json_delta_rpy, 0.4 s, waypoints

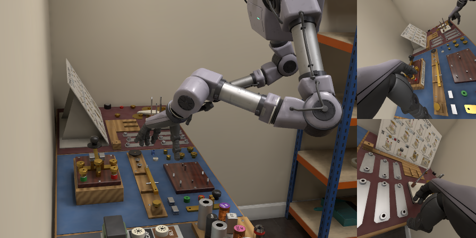R 278 -369 54, 5 -2 -100, 89 -45 5, 44, tips 15 17 125, 23 76 126, 5 76 125, -11 40 66, -27 38 59. L 369 289 211, 3 -4 -100, -64 77 -5, 96, tips 15 12 123, 26 -105 124, 5 -106 125, -16 -106 122, -40 -102 103. Base. Camera 399 1439 721, -6 -94 -34, -100 4 5

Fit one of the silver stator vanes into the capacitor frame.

{"right": {"position": {"x": 0.6, "y": 2.1, "z": -6.1}, "rotation": {"roll": 0.0, "pitch": 0.2, "yaw": 0.2}, "grip": 0.42, "thumb": {"thumb_x": 0.0, "thumb_y": 3.5, "thumb_z": 0.0}, "index": {"index_x": 0.0, "index_y": -3.0, "index_z": 0.0}, "middle": {"middle_x": 0.0, "middle_y": -2.5, "middle_z": 0.0}, "ring": {"ring_x": -0.4, "ring_y": 0.0, "ring_z": 0.1}, "little": {"little_x": 0.5, "little_y": -0.5, "little_z": -0.6}}, "left": {"position": {"x": 0.0, "y": 0.1, "z": -0.1}, "rotation": {"roll": 0.0, "pitch": 0.1, "yaw": 0.5}}, "base": {"forward": 0.2, "left": -0.1, "turn_left": 0.0}}
